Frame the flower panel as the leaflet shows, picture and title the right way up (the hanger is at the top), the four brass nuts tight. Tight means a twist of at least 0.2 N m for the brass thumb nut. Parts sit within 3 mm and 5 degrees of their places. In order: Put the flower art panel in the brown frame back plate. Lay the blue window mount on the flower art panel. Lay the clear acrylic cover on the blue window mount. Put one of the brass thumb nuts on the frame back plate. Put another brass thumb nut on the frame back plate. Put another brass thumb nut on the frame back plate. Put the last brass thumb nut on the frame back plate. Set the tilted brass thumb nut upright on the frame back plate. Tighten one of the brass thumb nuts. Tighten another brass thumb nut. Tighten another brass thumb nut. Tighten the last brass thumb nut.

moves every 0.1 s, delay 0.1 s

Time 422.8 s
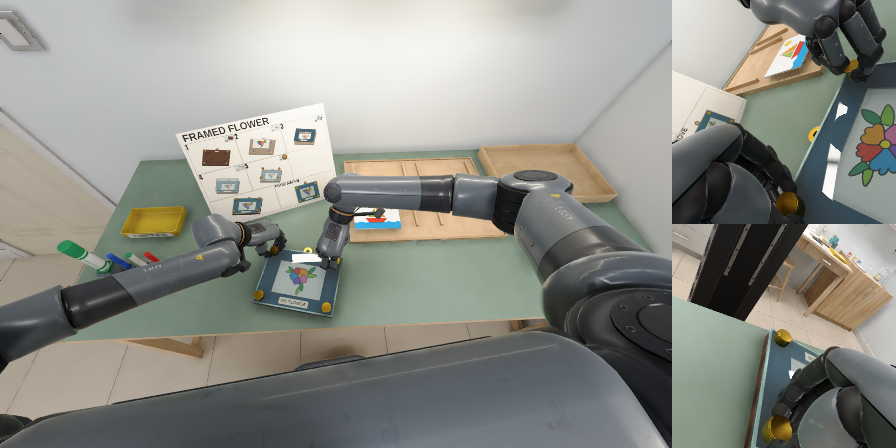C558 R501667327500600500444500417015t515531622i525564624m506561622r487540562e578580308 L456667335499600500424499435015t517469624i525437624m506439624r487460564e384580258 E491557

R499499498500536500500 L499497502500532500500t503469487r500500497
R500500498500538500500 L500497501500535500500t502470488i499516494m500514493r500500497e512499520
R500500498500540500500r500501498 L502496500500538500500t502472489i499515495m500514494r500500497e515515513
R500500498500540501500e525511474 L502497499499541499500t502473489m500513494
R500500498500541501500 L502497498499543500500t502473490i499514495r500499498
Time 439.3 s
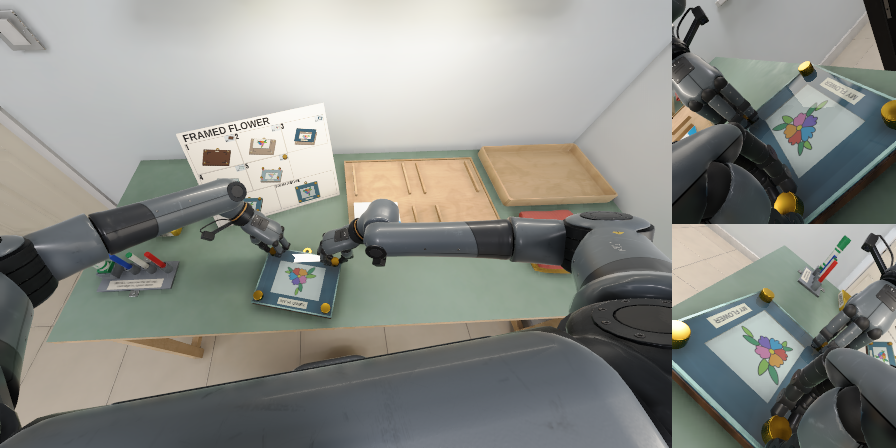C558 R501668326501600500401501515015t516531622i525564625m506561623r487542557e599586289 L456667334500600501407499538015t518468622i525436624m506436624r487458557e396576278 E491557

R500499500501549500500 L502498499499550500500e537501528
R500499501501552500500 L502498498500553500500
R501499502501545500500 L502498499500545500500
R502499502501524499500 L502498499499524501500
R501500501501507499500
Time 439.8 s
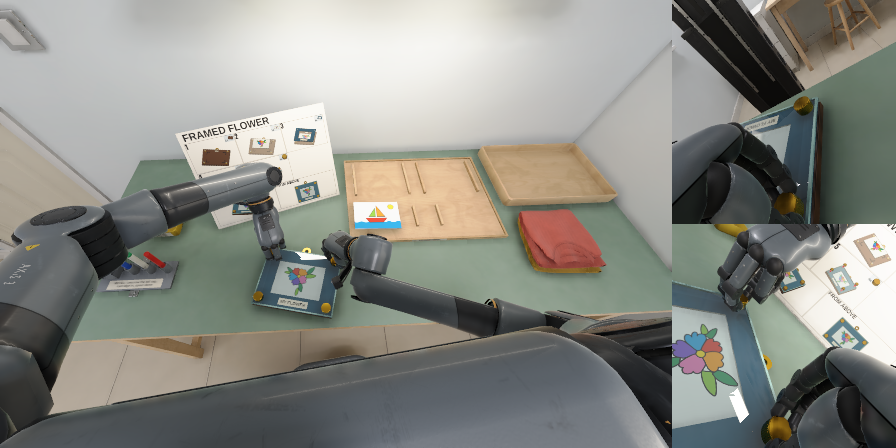C558 R500667326499600499447500585015t516531622i525564624m506561623r487542557e591610260 L456666334501600501471500596015t518468622i525436624m506437624r487458557e413577291 E491557

hold
Rt504522492i499486495m500492496r500501499 L501499500
Rt503519494i499488496m500494497
R500499500
L501498499
hold
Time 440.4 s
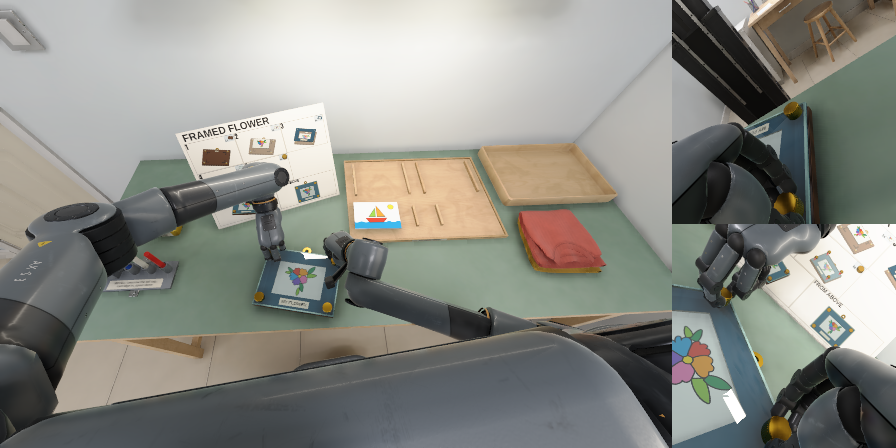C558 R500667326500600500453500588016t517530623i525564624m506561623r486543556e590612258 L456666334500600500476500597015t518468622i525436624m506437623r487458557e415577292 E491557

L501498500
hold
hold
R501499500500498500500t502516495i499491497m500495498 L500498500501498500500t501478492i499511496m500511495
R501499500500495500500t501506498i500496499m500498499 L500498500501495500500t500491498i500504499m500505499
R500499500501488500500t500499500i500501500m500501500 L500498500500487500500t500501500i500499500m500499500e492496497
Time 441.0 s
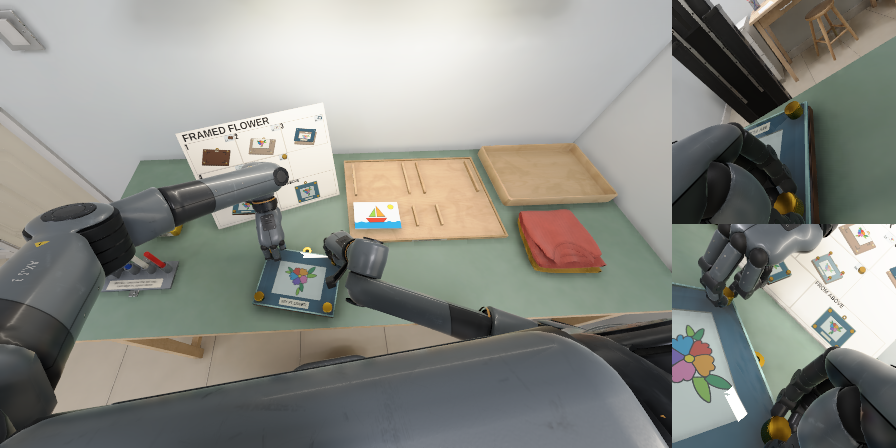C558 R501667326500600500451500587016t517530623i525564624m506561623r486543556e590611258 L456666334500600500474500597015t517468623i525436624m506437624r487458557e414577291 E491557

R500498499500479500500t500499500i500501500 L500497500500478500500t501501500i500499500
R499498499500464500500t500498500i500501500m500502500 L500496500500464500500t501501500i500498500m500498500
R498498499500452500500t500498500i500502500m500502500 L499497500500453500500t501501500i500498500m500498500
R499499499499452500500t500496500i500503500m500504500 L499499500500451500500t500504500i500496500m500496500e465497474
R501499500499456500500i500503500 L499500500500454499500t499505500i500497500r500501504
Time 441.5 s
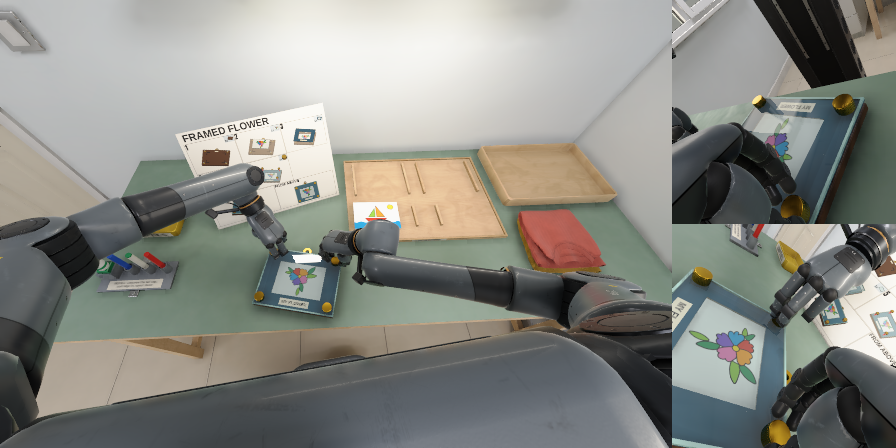C558 R500667326501600501410500543022t517527623i525567625m506564623r486543556e599599274 L456664334499600500423499564021t518471623i525433624m506434624r487458557e403576285 E491557

R502500500499458500500t500498500 L499500500500457499500m500497500r500501505
R502500501499458500500i500501500m500502501r500498504e482463545 L499500500501458500500t499503501r500501505e473492474
R501499501499459500500i500501500m500502501r500499505 L499501500501458500500m500499501r500501505
R499498499499460500500t500499501m500503501r500499505 L499501499501460499500i500499500r500501505
R498499499499461500500r500499506 L499501498501464499500
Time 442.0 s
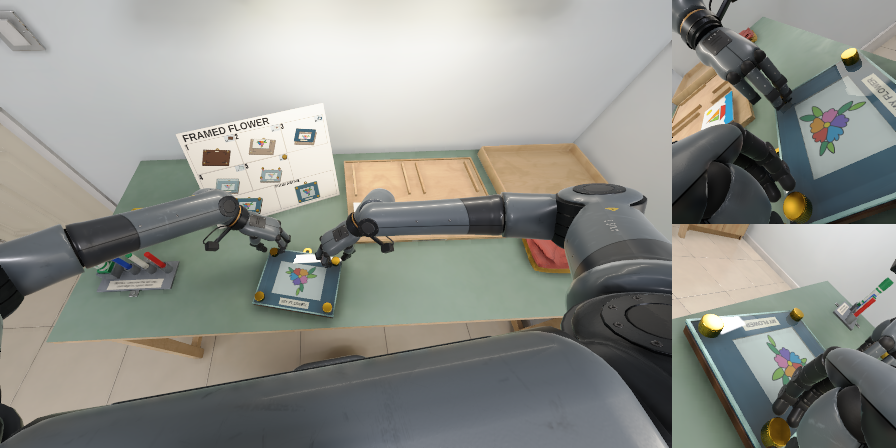C558 R501667327500600502405501468028t517524623i526570625m506568624r487542560e594577300 L456665335499600500401499489029t517477624i526431624m506430624r487459564e388572272 E491557

R498499500499462500500 L500500498500466499500e488507475
R499499500499462499500r500499504 L501501498500467499500
R499500500499462499500 L501501498501467500500
R499500499499461499500 L502501498501465501500
R499500499500455499500e460499514 L502502498501457501500
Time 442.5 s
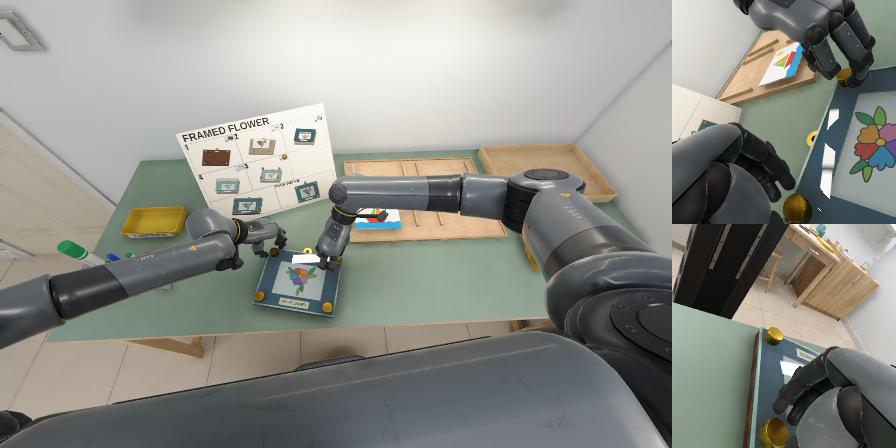C558 R501666327499600501443500418030t517523624i526570625m506570624r487540566e579579308 L456664334500600499423499436030t517477624i526430624m506430625r487460566e383578258 E491557

R499500499500449499500 L501502499501449501500
R499501499500446499500 L499503500501445501500
R499502499500450499500e462496506 L498503500501448501500
R500501500500468499500 L499502499501467502500
R500500500 L501501499501488502500
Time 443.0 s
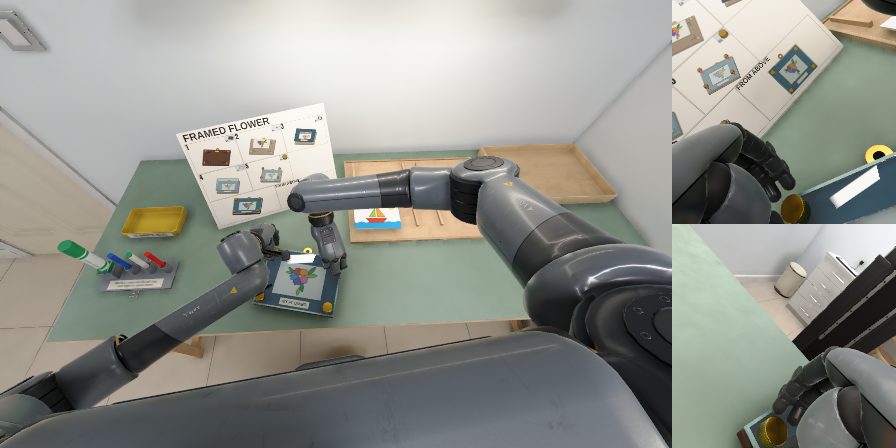C558 R500667327499600500536500407030t517523624i526570625m506570624r487540566e558578314 L456665334502600499510499400030t517477624i526430624m506430625r487460566e398605240 E491557

hold
hold
hold
hold
L500501500
hold
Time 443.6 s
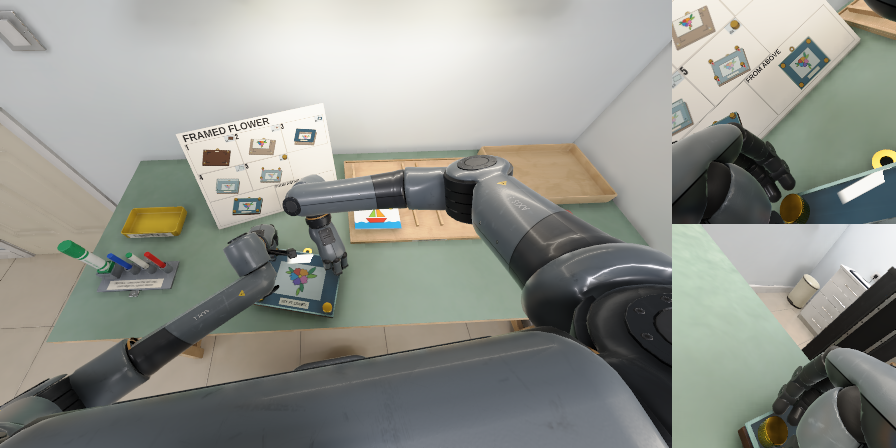C558 R500667327500600500539500408030t517523624i526570625m506570624r487540566e556577314 L456665334500600500515500401030t517477624i526430624m506430625r487460566e401608240 E491557

hold
L500500500
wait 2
R501501500 L500500501
R502501499
R503501499 L501501501
R502502500
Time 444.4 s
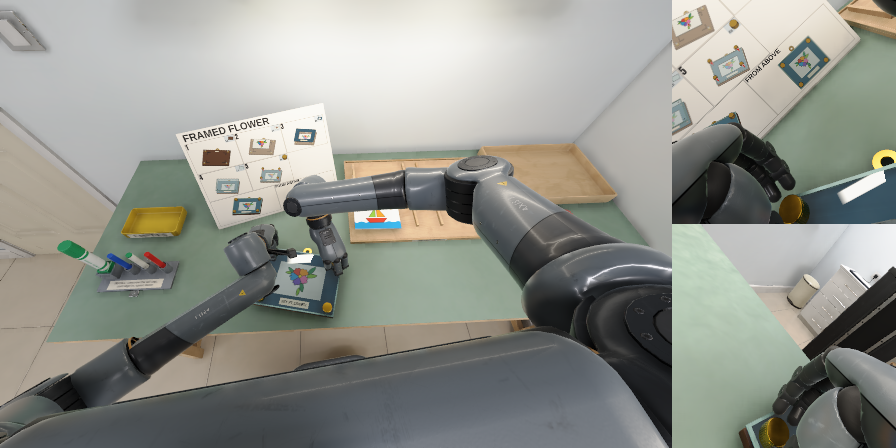C558 R500667326500600500539500408030t517523624i526570625m506570624r487540566e556578314 L456666335500600500514500401030t517477624i526430624m506430625r487460566e401608240 E491557

R500502500 L500501500
R499502500 L499501500
L499502500
R500501500 L500502500
R500500500 L501499500
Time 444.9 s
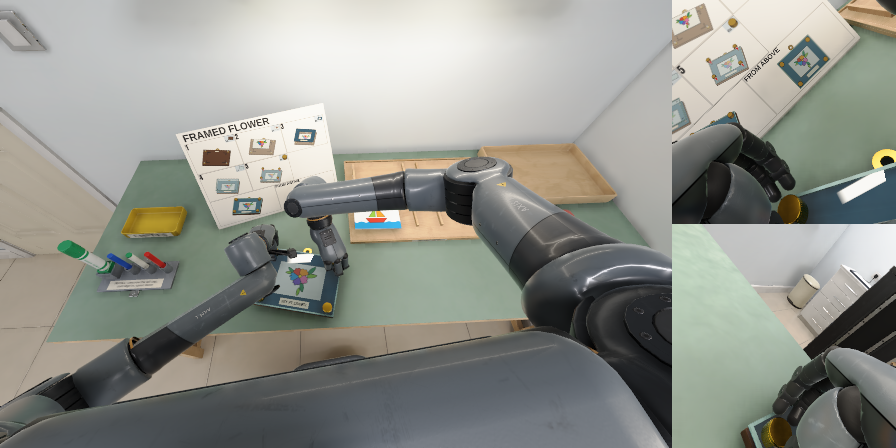C558 R501668327500600500539500408030t517523624i526570625m506570624r487540566e556578314 L456666335500600500514500401030t517477624i526430624m506430625r487460566e401608240 E491557

hold
hold
hold
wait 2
R501499500t500506500i500495500m500496501 L499499500t500494500i500503501m500506500
R501498500500501500500 L499498499
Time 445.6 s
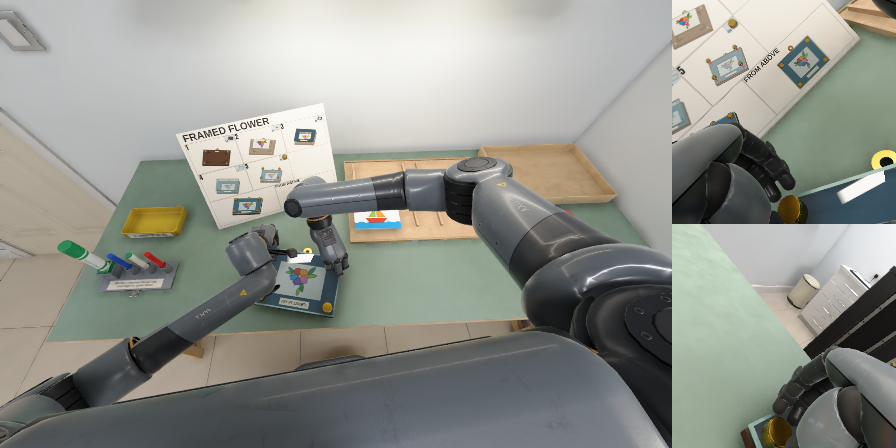C558 R501668327500600500539500408030t517523624i526570625m506570624r487540566e556578314 L456666335500600500514500401030t517476624i526430624m506430625r487460566e401608240 E491557

R500499500t500506500i499495500m500495500 L500499499500501500500t500499500i500504500m500506500
R500501500500501500500t500500499i499495500m500494500 L500500500500502500500i499507500m500506500
R500501499500502500500i500495500m500494500 L500501501500503500500m500506500
R500501499500504500500i499494500m500494500 L500501500500503500500i499506500m500506500
R500501500500507500500i500499500m500494500 L500500500500506500500i500502499m500506499
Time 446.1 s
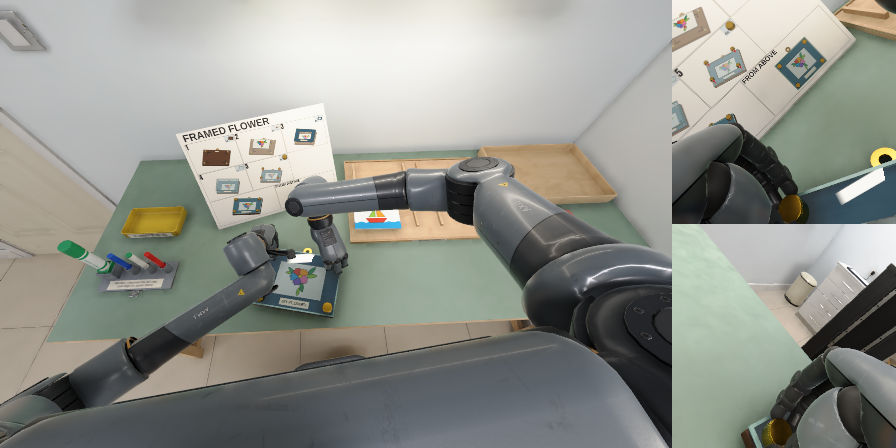C558 R501668327500600500537500407020t517526624i525563625m506562625r487540566e557578314 L456666335500600500512500401020t517475624i525437625m506440625r487460566e401607240 E491557

R500501501500510500500t501507499i500497499m500497498 L500500500500510499500t501492498i500505498m500503498
R500501501500513500500t502520495i499491497m500492496r500500498 L500500499500513499500t502479494i499511496m500508495r500500498
R500501501500515500500t504531489i499485494m500487492r500500497 L501500499500516500500t503469489i499517494m500513493r500500497
R500500500500517501500t504532487i499483493m500484492 L501499500500517500500t502474492i499515495m500511495
R500500500500517501500t505532487i499483493m500483492r500500497 L501498500500516499500t503478493m500508496r500500497
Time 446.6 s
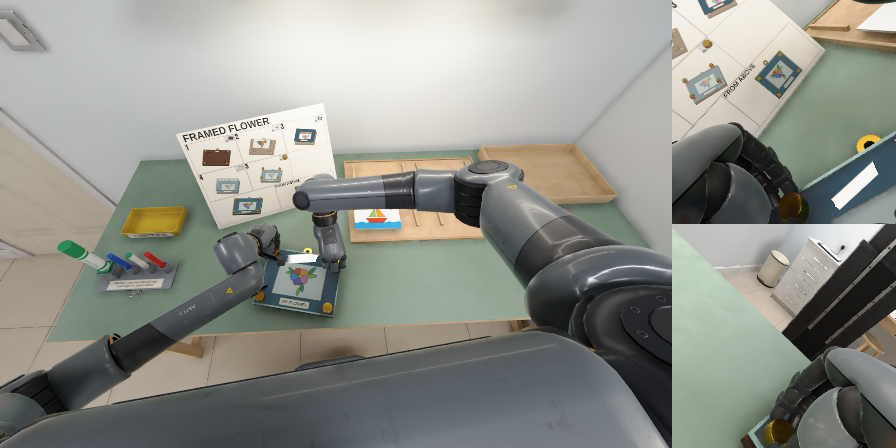C558 R501668326501600500515500401015t516528623i525560624m506560624r487540564e560579313 L456666335500600500488500401013t516471623i525438625m506444623r487460564e396603241 E491557

R500500500500517501500m500484492r500500497 L501498500500516499500r500500497
R500499500501517500500 L501498500500517500500
R500499500501517500500r500500497e513498499 L501498499500517500500r500500497
R500500500500516500500 L501498499499516500500
R501500500500512500500 L501498499499512500500
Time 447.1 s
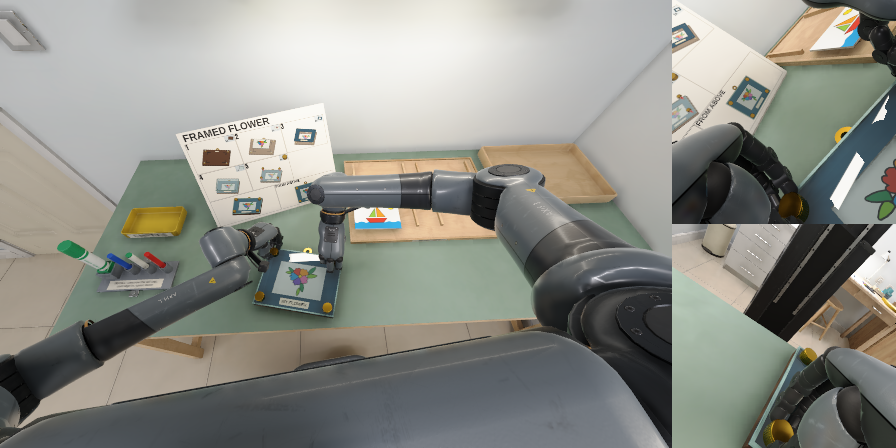C558 R501668326500600500483500401014t515529623i525560624m506560624r487540560e567579312 L456666335500600500458500409013t516471623i525438625m506444623r487460560e389595245 E491557

R501500500501508501500t506532487r500501498 L501498499500507500500r500499498
R500500500501506501500 L500498500500505500500t503476491i499516494m500508496
R500499500500505500500 L500499500500506500500t503478493i499515495m500507497r500499498
R500500500500505500500t507532487r500501499 L500499500500506500500r500499499
R500500500501506500500 L500499500500505500500t503477492i499516494m500508496r500499499
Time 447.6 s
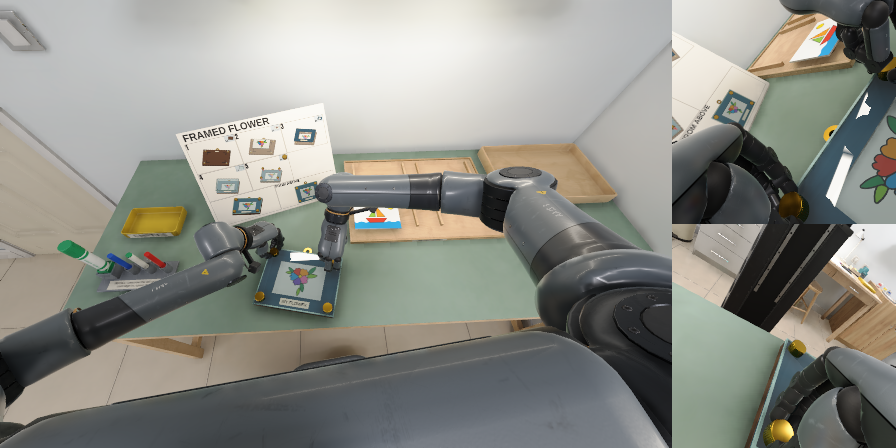C558 R501668326500600499469499405014t515529623i525560624m506560624r487541558e571580311 L456666335500600500445500416013t516471623i525438625m506444624r487459557e387590249 E491557

R501500500501506500500 L500498499500505500500t503478493m500507497r500499499
R501500500501506500500 L500498499500505500500
R501500500500506500500 L500499500499506500500i499516495
R501500500500505500500 L500499500499506500500
R501500500500505500500 L500498500500505500500
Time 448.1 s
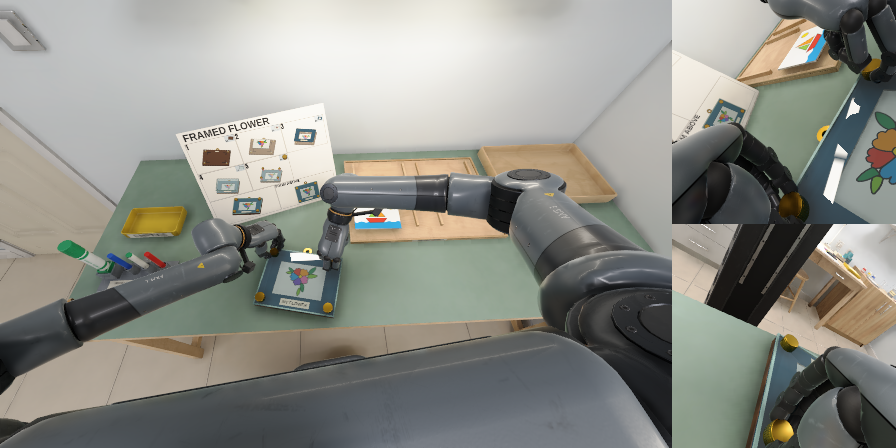C558 R501668326500600499459499409014t516529623i525560624m506560624r487542557e574580310 L456666335500600500437500423013t517471623i525438625m506445624r486457556e385587252 E491557

R500500500501507500500 L500498500500506500500
R501500500501511500500 L500498500500510500500
R501500500500514500500 L500498500500514500500
R501500500500512500500 L500499500500512500500
R501500500501508500500e506497499 L500499500500507500500t503475491i498518493m500508496e498486511
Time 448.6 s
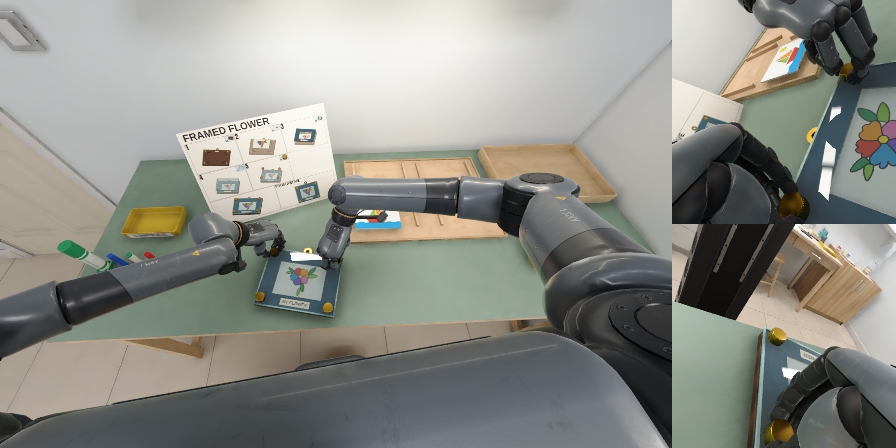C558 R501668326500600499443499418014t515529623i525560624m506560624r487542557e578580308 L456666335500600500424500435013t517471623i525437625m506445624r486457556e384581257 E491557

R501500500501506500500 L499498499500505500500t503472489i498520492m500509495
R501500500500506500500 L499498499500506500500t503475491i498519493m500507496
R500500500500500500500 L500500500500500500500t503477492i499518493m500506497
Rt510533487r500501499
L500499499
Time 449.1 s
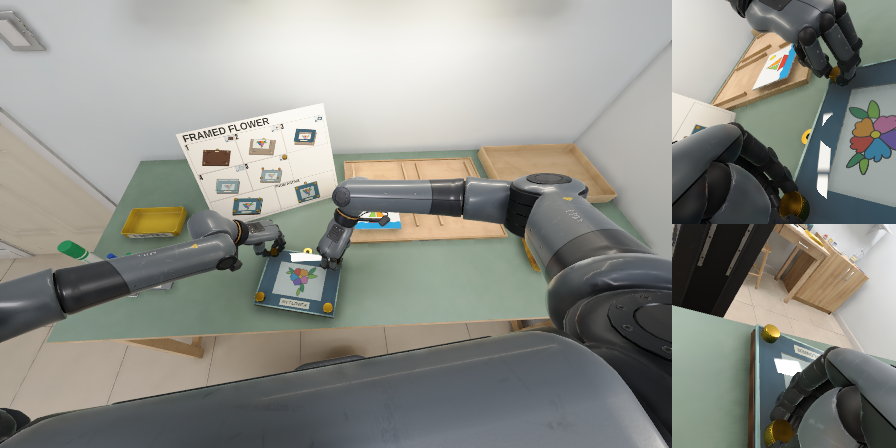C558 R501668326499600500439499421015t515529623i525560624m506560624r487542557e580580307 L456667334501600500420501440013t516471623i525438625m506445623r486457556e383577261 E491557

hold
hold
L500498500500501500500
L500497500500507501500t503478493i499517494m500505498
L500496500500513501500
L500497500500515501500t503477491i499518493
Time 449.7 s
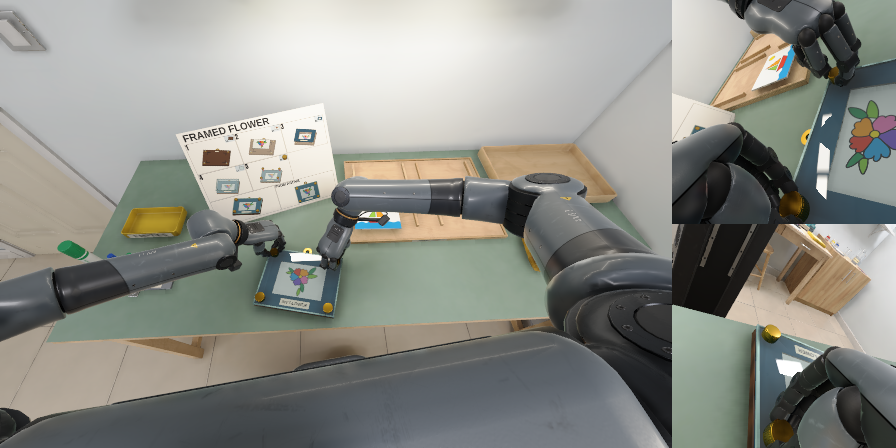C558 R501668326499600500439499421015t515528623i525560624m506560624r486543556e580580307 L456667334501600500419501441012t516471623i525438625m506445623r486457556e383576262 E491557

L500498500500516501500t504474490i498520492m500507496
L499498500500517500500t504471488i498522491m500509495
L499498500500516500500t504470488i498523491
L500498500499512500500
L501498499499508500500i498525490m500503499
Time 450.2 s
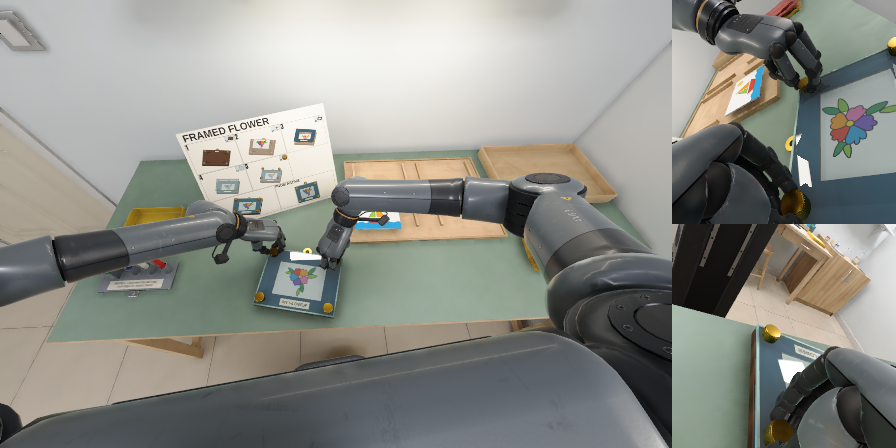C558 R501668326499600500439499421015t515528623i525560624m506560624r486543556e580580307 L456666334500600501405500470009t516469623i525436625m506449622r486457556e385570269 E491557

L501498499500506501500m500500501
L500499498500505501500
Rt510533486 L500499499500505500500
L500499499500507500500
L501498499500511500500
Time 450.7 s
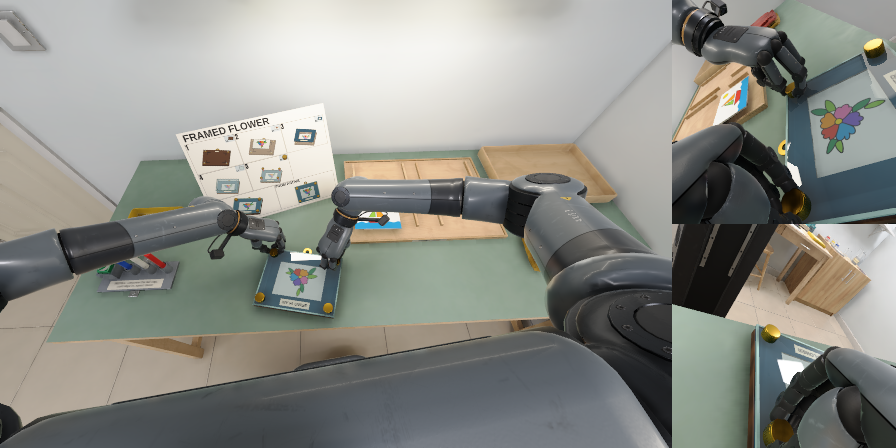C558 R501668326499600500439499421015t515528623i525560624m506560624r486543556e580580307 L456666334500600500402500481008t516468623i525436626m506450622r486457556e387571271 E491557

L500498499499513500500e506501508
L500499499499511500500
L500498499500508500500i498527488
R500500499500500500500 L500499499500498500500
hold
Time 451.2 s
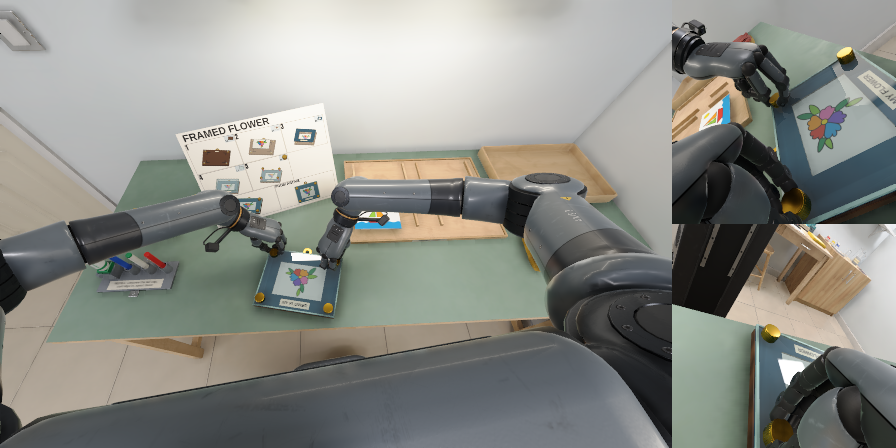C558 R501668326499600500439499421015t516528623i525560624m506560624r486543556e580580307 L456666334500600500400500500008t516468623i525435626m506450622r486457556e389572273 E491557

hold
hold
hold
R501498500t507523493i499489497m500490496 L500498500500499500500t504482493i498518493m500499500
R502497500500500499500t502505499i500497499m500497499 L500497499t501496499i500504499m500499500
R502497501500499499500t500499500i500501500m500501500 L500497499500499501500t500501500i500499500
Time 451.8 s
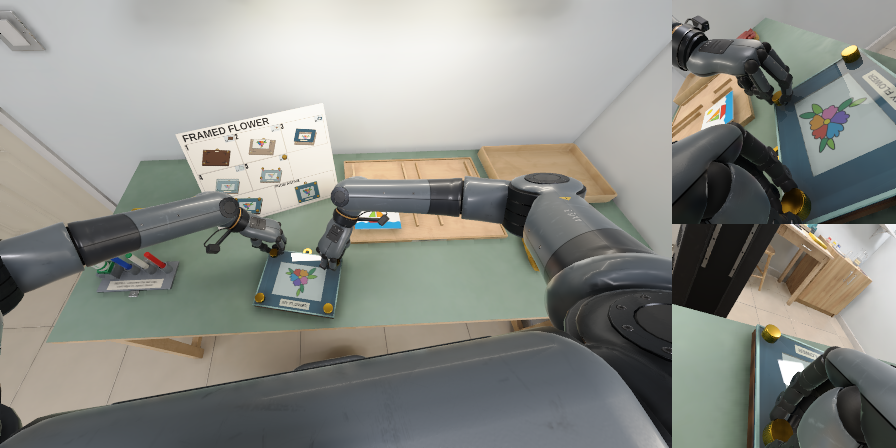C558 R501668326499600500440499420015t516528623i525560625m506560625r486543556e580580307 L456666334500600500400500495008t516468623i525435626m506450622r486457556e389572273 E491557

R501499500501498500500t499498500 L500498499500498501500t500502500m500499500
R501499500501498500500t499498499i500501499m500501499 L500498500500497500500t500502500i500499500m500498500
R501499500500496500500t500497499i500501499m500502499 L500499500500495500500t500502500m500498500
R500499500500489500500t500494500i501506500m500507499r500499502 L500499499500489500500t500506500i500496499m500489501r500501503
R500498501500483500500t501496501i501508500m500509499r500499505 L500499499500483500500t501507501i501494499m500484502r500502506
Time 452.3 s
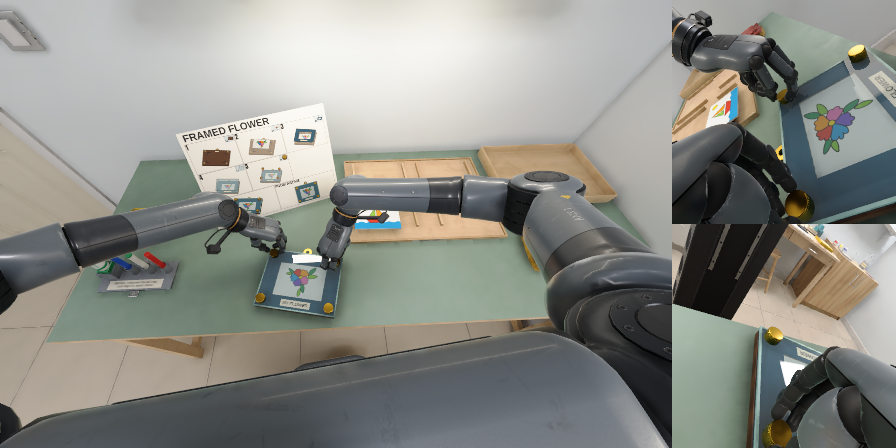C558 R501667326500600500443500418021t516526623i525564624m506564625r486543556e579579308 L456666334500600500401500490014t515470623i525432626m506447622r486457556e388571272 E491557

R499498500500481500500t501499501i501506500r500499505 L499499500500481500500t501505501i500497499m500486502r500503506
R499499500500482500500i500502500m500502500r500499505 L500499500501483500500i500500499m500492501r500501506
R500500499500489500500r500499505 L501499500501490499500r500500505
R500500500t500501500r500499505 L501500499i500502500m500498500
L500500500500499500500
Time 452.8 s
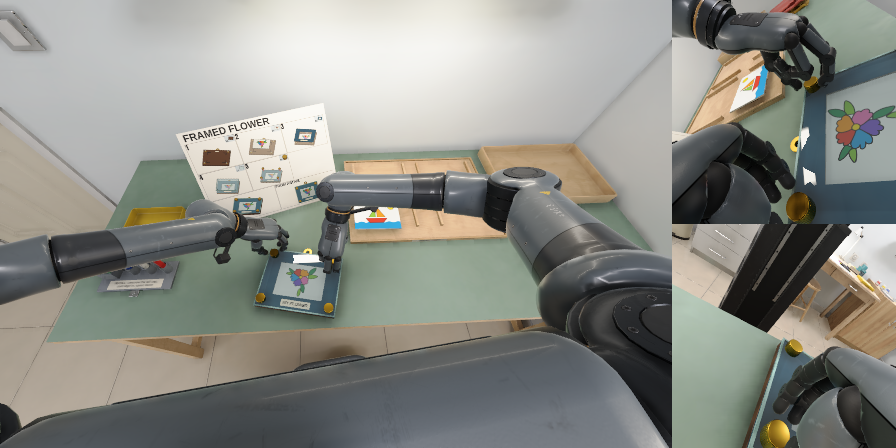C558 R501667326500600500470500405032t517523624i526571625m506571624r487541563e572580310 L456665334500600500407500462030t516477624i526429624m506431624r487460565e385568269 E491557

L500500500
hold
hold
L500501498e500497502
R500501500 L501502496
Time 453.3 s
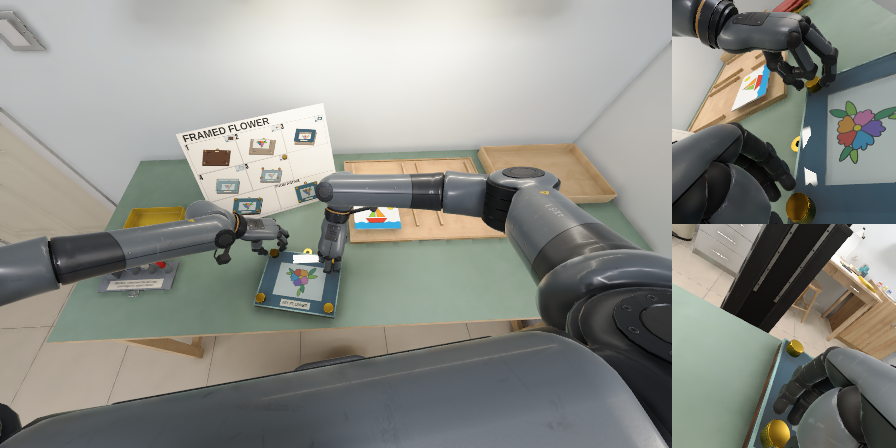C558 R501667327500600500470500405031t517523624i526570625m506571624r487541566e572580310 L456665334500600500408500461030t516477624i526430625m506430624r487460566e385568269 E491557

R499501500 L501502495
R499502500 L500503495
L500504498
R500502500 L500504499
R500502500
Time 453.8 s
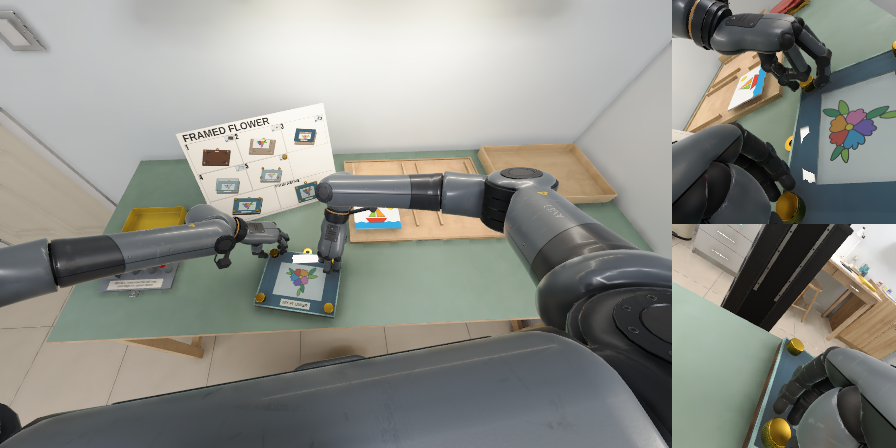C558 R501667327500600500470500405031t517523624i526570625m506571624r487541566e572580310 L456667333500600500408500461030t516477624i526430625m506430624r487460566e384568269 E491557

L500502500
R500501499
R500500500 L500500500i500499500
hold
hold
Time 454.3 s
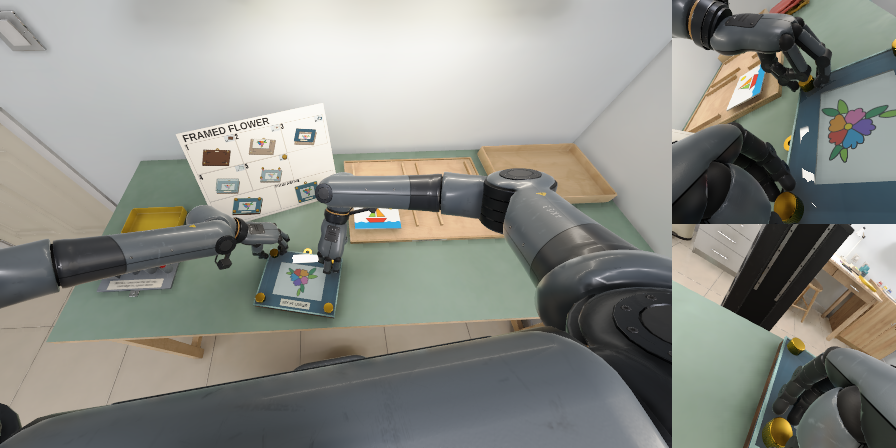C558 R501668327500600500470500405030t517523624i526570625m506571624r487541566e571580310 L456667332500600500408500461030t516477624i526430625m506430624r487460566e385568269 E491557

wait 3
R500499499500500499500t500502500i500498500m500499500 L500497501t501497500i500501500m500502500
R500498499500501499500t500505500i500495500m500496500 L499495501t501494500i500504500m500504500
Lm500504500
R500500500500502500500t500504500i500495500m500496500 Lt500495500i500504500m500504500
R500501500500503500500t500499500i500495500m500496500 Lt500496500i500499500m500504500
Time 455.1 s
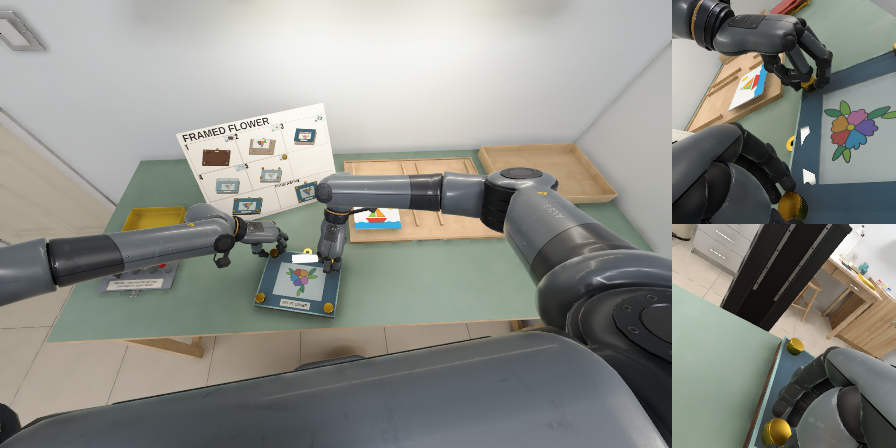C558 R501667327501600500469500405024t517526624i525566625m506568624r487541566e571580310 L456666333500600500408500461023t517472624i525432625m506433624r487460566e384568269 E491557

R500501500500503500500i500495500m500496501 Lt500500499i500501500m500499500
R500501500500504500500i500500499m500496501 Lt501491497i500506498m500503498r500500499
R501501500500506500500i500501500m500495500 Lt502483494i499510497m500507497r500500497
R501500500500509500500m500494500 L501500500t501483494
R500500500500511500500t500502499m500499499 Lt502481493i499511497m500508497r500500497
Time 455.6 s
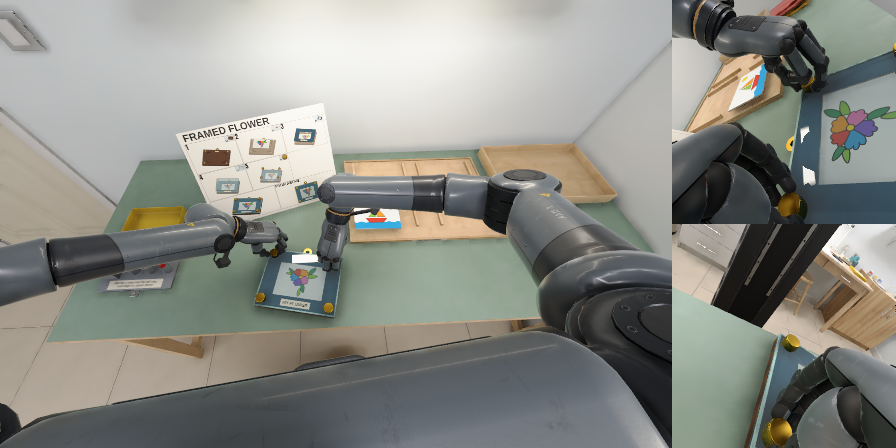C558 R501668327501600500462500408021t517525624i525564624m506562625r487541566e573580310 L456666333500600500408500461017t517468623i525434624m506436623r487460565e384568269 E491557

R500500500500512500500t501514497i500494498m500494497r500500499 Lt502480493r500500497
R501500500500511500500t503526492i499488496m500489494r500500497 Lt503478492i499513496m500509496
R500500500500507501500t503528490i499487495m500486493 Lt503480493m500508497r500500497
Rt504528489i499487495m500485493r500500497 Lt503485495i499509498m500506498
Rt504526491i499488496m500487494r500500497 Lt502490497i500506499m500503499r500499498
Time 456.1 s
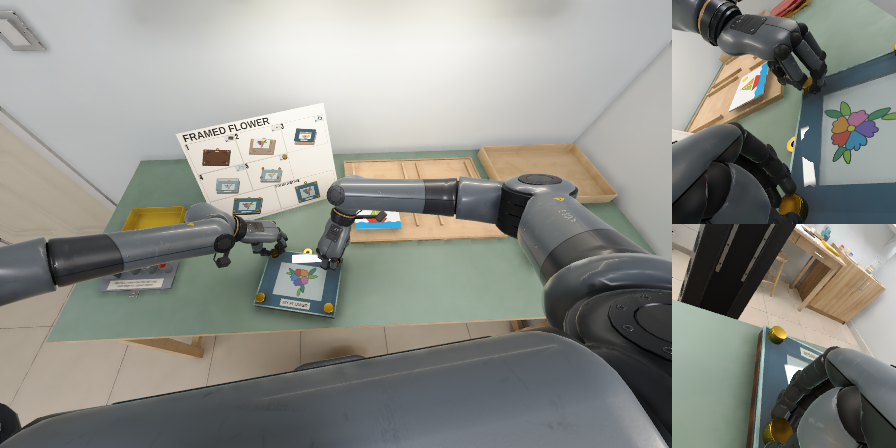C558 R501668327500600500445500416015t516529623i525562624m506560624r487541564e578581308 L456666333500600500408500461014t516467622i525435624m506438623r487460561e384568269 E491557

Rt503521493i499491497m500489495 Lt502495499i500503500m500500499r500499500
R500499499500501500500r500500497 Lt501499500i500501499m500498500r500499501
R500499499500507499500 Lt501498500r500500503
R500499499500513499500t503523492i499490497r500501497
R500499500500515500500 Li500502500
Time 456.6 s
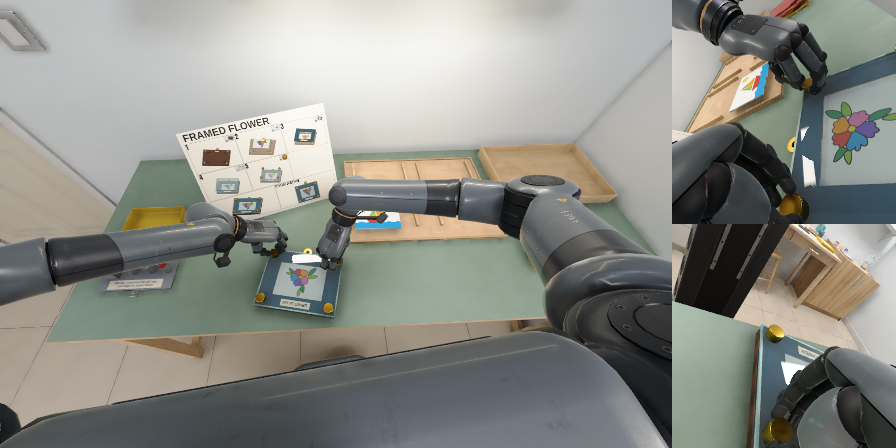C558 R501668326501600500441500419015t516529623i525562624m506560624r487541560e579581307 L456665333500600500408500461016t517468623i525434624m506436623r487459560e384567269 E491557

R500499500500515501500t504521493r500501498e512497496 Lr500500501
R500499500500510500500r500501498
Rt506524491i499489496m500488494 Lr500500501
Rt506523492i499490496r500501499
Rt506526491i499488496m500487494
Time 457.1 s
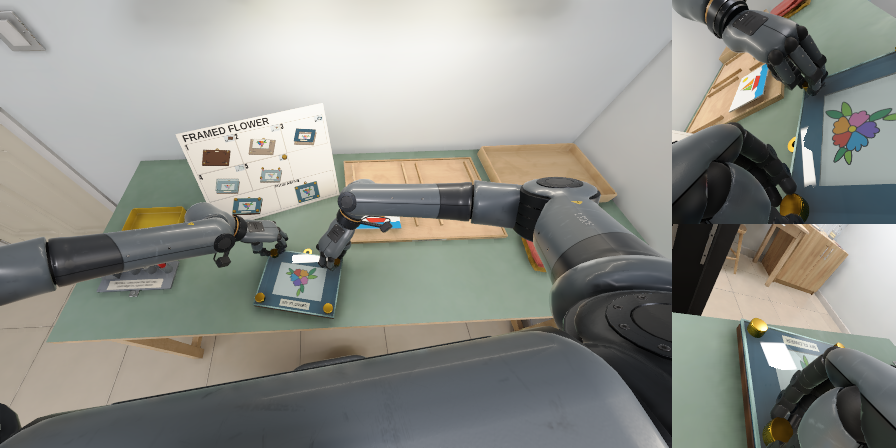C558 R501668326501600500426501432015t515529623i525562624m506560624r486542557e584580305 L456665333500600500408500462016t517468623i525434624m506436623r487459562e384568269 E491557

Rt506529489i499486495m500486493
Rt506530488m500485493
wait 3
L500503499500501500500
L500505499
L500505500500501500500
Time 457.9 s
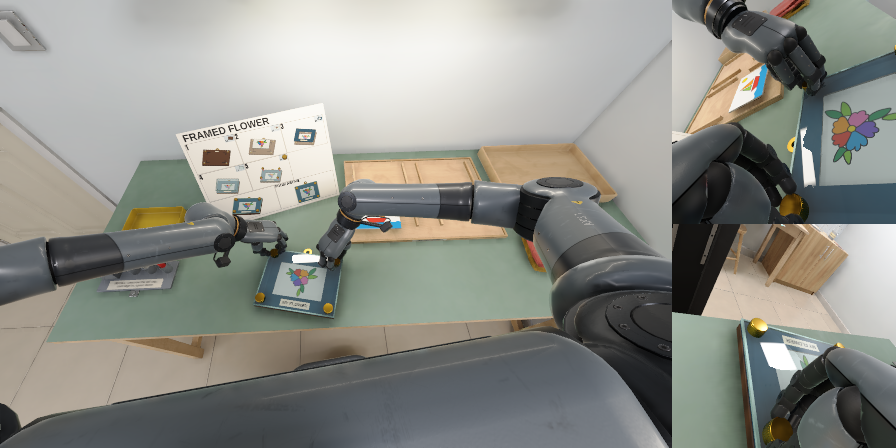C558 R501668326501600500426501432015t515530623i525562624m506560624r486543556e584580305 L456666333500600500407500462017t517468623i525434624m506436623r487459563e384568269 E491557

L500505500500502500500
L500504500500502500500t502494498i500503499m500501500
L499503499500503500500t502493498
L499503499500505500500t501492498i500504499m500502500
L500502500499506500500t501492498i500505499m500503499r500500499
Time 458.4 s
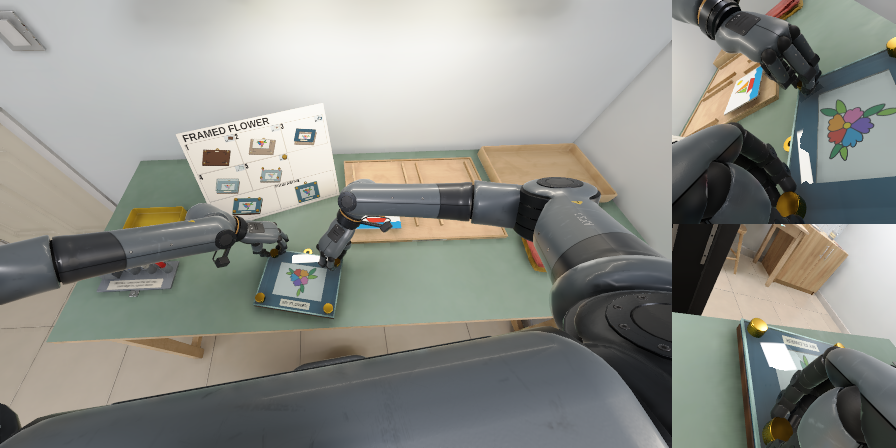C558 R501668326501600500426500432015t515530623i525562624m506560624r486543556e584580305 L456667333500600500406500465018t517469623i525434624m506436623r487459563e385568270 E491557

L500502500499508500500t501491498i499506499
Rt507530487i499485494 L500502500500511500500t501490498m500504499
L500502499500513500500t501489497i499507498r500500499
L500501499500512500500t501488497i499508498m500504499
L500501499500507500500t501486496i499509498m500505498r500500499
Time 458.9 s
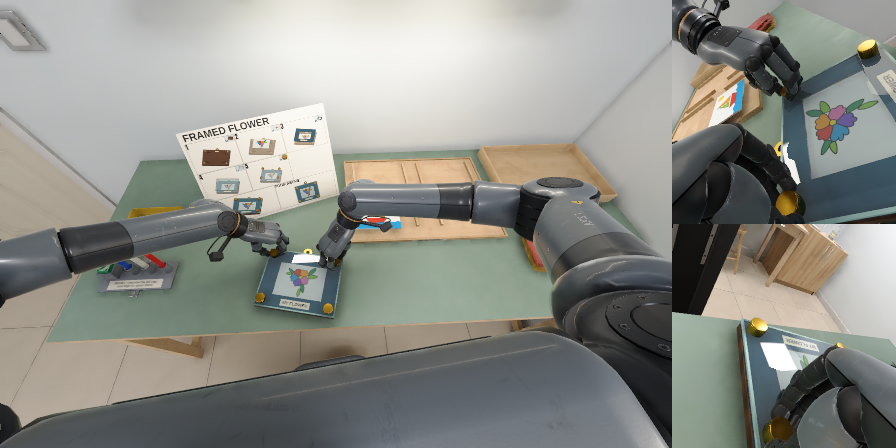C558 R501668326501600500426500432014t516530623i525562624m506560624r486543556e584580305 L456667333500600500401500484016t518469623i525434624m506437623r487459562e387569271 E491557

hold
Lt501484495i499510497m500505498r500500499
L500500498
L500500498500502500500t501482494i499511497m500506498
L500500499500507501500
L500500499499513501500t501480493i499511497m500506498r500499499
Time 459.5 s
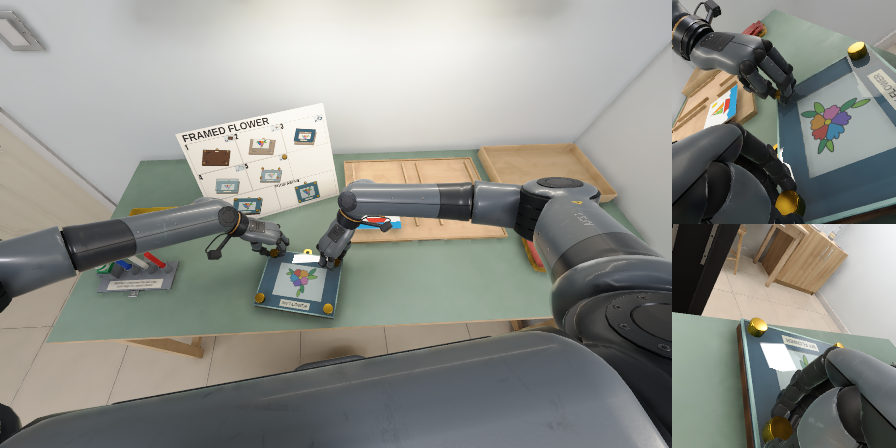C558 R501668326501600500426500432014t517530623i525563624m506560624r486543556e584580305 L456667333500600500401500489015t518468623i525435624m506438623r487459560e387570272 E491557

L500500498499516500500
L500500498500515500500t502478492i499513496m500507497e508502510
L500500499500510500500
Lt502476491i499514496r500500499
hold
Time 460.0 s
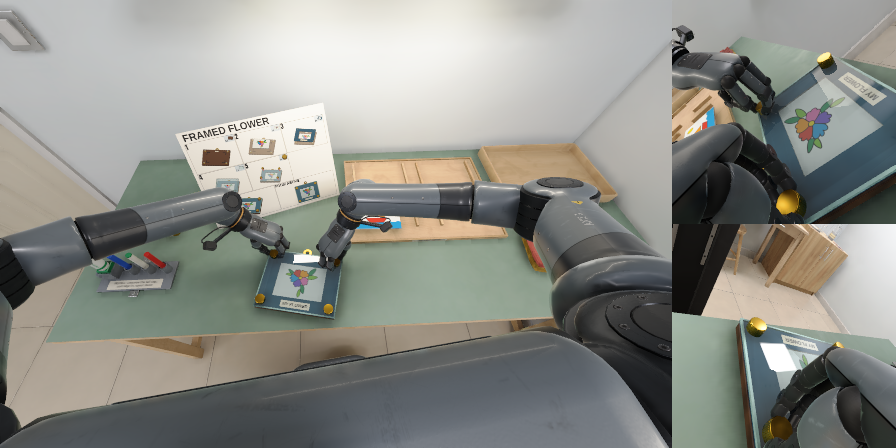C558 R501668326501600500426500432014t517530623i525563624m506560624r486543556e584580305 L456667333500600500401500513015t518468623i525434624m506440623r487458560e391572275 E491557

Lt502474490i499515495m500507497r500500499
L500500498500501501500
L500500498500506501500t502473489i499516495m500508497r500500499
L500500498500512501500t502472488m500508496
L500500499501515501500
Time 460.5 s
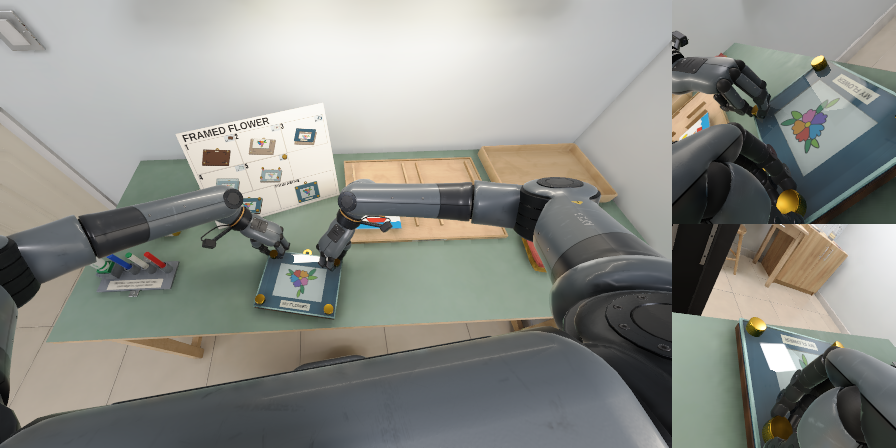C558 R501668326501600500426500432014t517531623i525563624m506560624r486543556e584580305 L456667332500600499402501519014t518468623i525435624m506440623r487458558e392572276 E491557

L500500499500514501500t502470487i499517494m500509496r500499499
L500500499500509501500
Rt504528489
R501499500500500500500
hold
